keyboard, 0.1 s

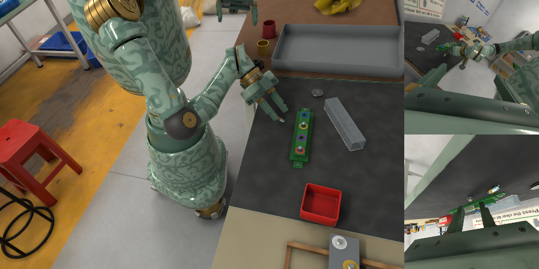R 121 648 634, 52 64 -56, 74 -1 68, 34. L 33 483 933, -3 28 -96, -95 -31 -6, 110. Base. Camera 682, -14 74 66, 98 18 0

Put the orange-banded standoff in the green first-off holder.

R> f2 x6
